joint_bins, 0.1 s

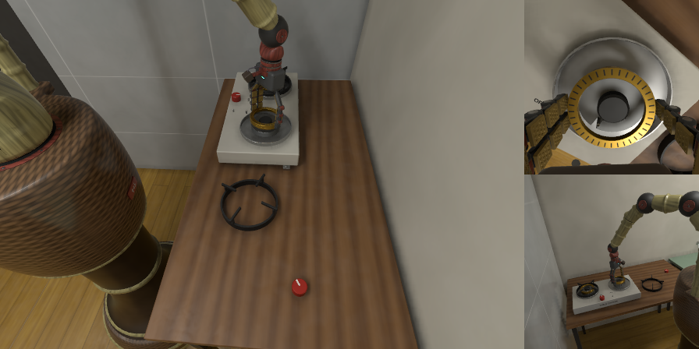R joints -30 42 35 67 0 41 -1, 577 314 921, -9 -5 -99, 51 -86 0, 113. Torso joints 407. Base. Camera 531 -429 1501, 2 64 -77, 100 -6 -3

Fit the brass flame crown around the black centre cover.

128 128 128 128 128 128 128 197 128 128 128 128
